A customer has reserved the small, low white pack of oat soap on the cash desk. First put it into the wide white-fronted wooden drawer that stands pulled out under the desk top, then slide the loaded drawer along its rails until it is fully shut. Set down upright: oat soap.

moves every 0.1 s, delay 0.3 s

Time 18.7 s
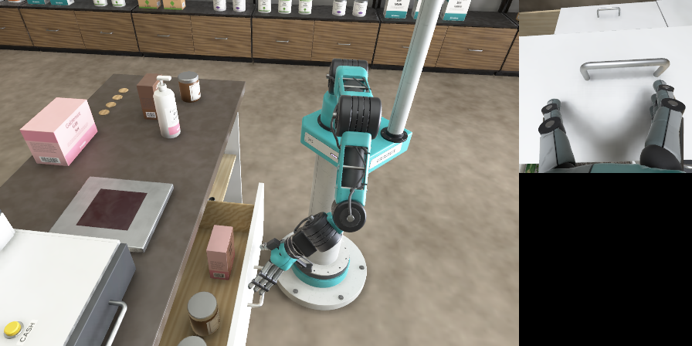C540 R498710395434574508488500401106t500431619i519567621m500567621r481569620

R448500507r500496502
R453500507
R460500506
R471500504
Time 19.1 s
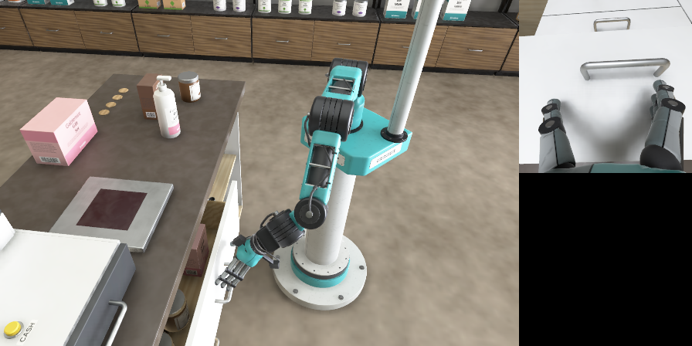C540 R477710398434574508488501401106t500431619i519567621m500567621r481568620

R481500503
R487500501
R490500501
R492500501
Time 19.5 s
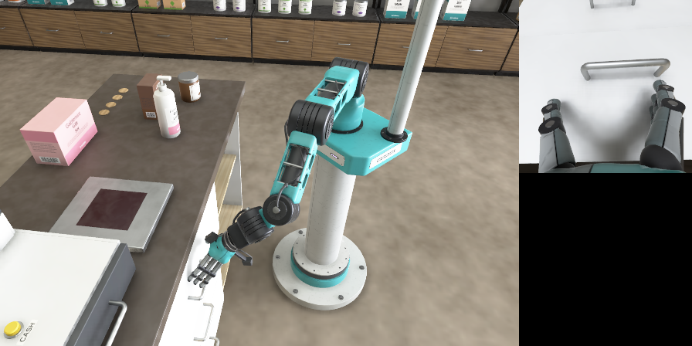C540 R460710400434574508488501401106t500431619i519567621m500567621r481567621

Rr500498500
Rr500499500
hold
R495499502
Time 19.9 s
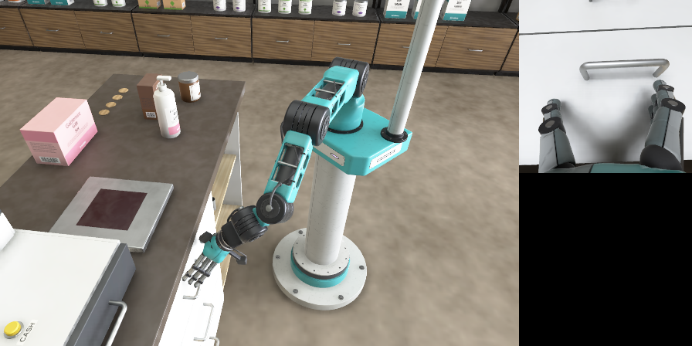C540 R457710400434574507490500400106t500431619i519567621m500567621r481566621

R501497501r500499501
R509495499r500499501
R524491496
R538489495r500501500
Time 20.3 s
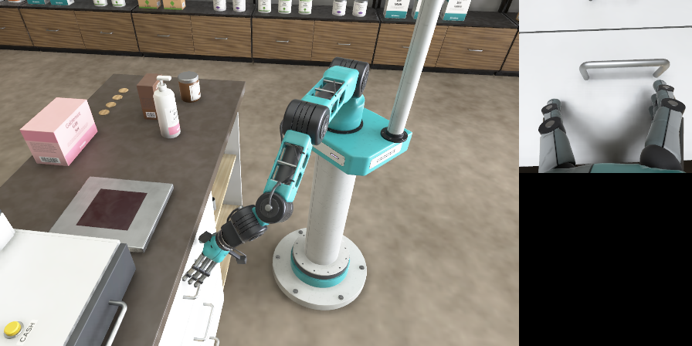C540 R457710401433574506491501400106t500431619i519567621m500567621r481567620

R545487494
R544487494
R533490495
R521494497
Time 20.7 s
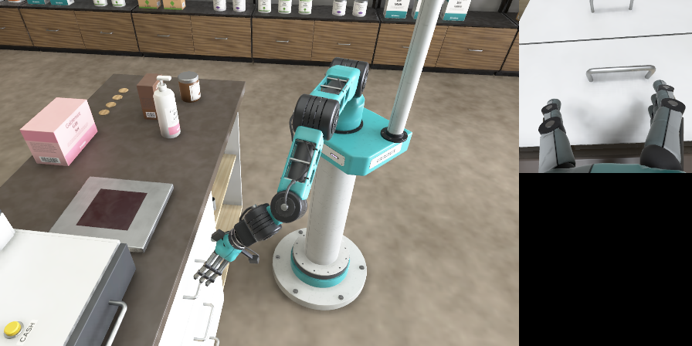C540 R468706399434574508488500401106t500431619i519567621m500567621r481567621

R510497499
hold
hold
hold
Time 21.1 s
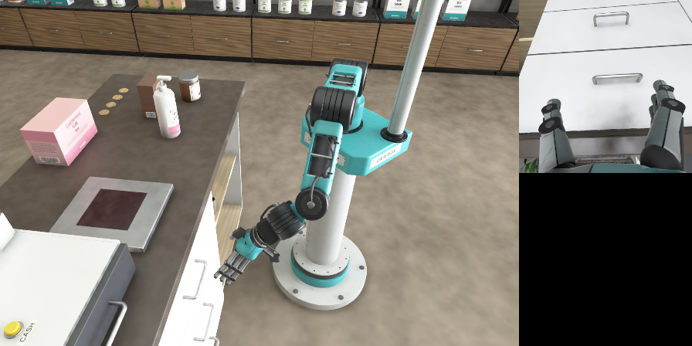C540 R480702398434574508488500401106t500431619i519567621m500567621r481568620

hold
hold
hold
hold
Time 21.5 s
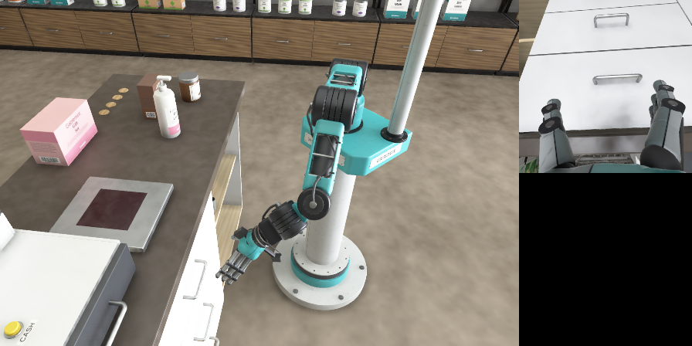C540 R480702398434574508488500401106t500431619i519567621m500567621r481568620

hold
hold
hold
hold
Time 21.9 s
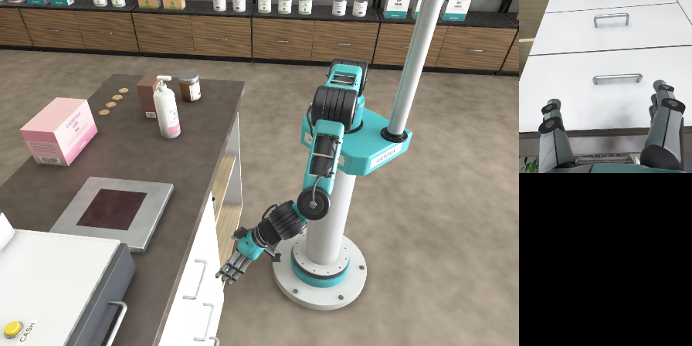C540 R480702398434574508488500401106t500431619i519567621m500567621r481568620

hold
hold
hold
hold
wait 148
done
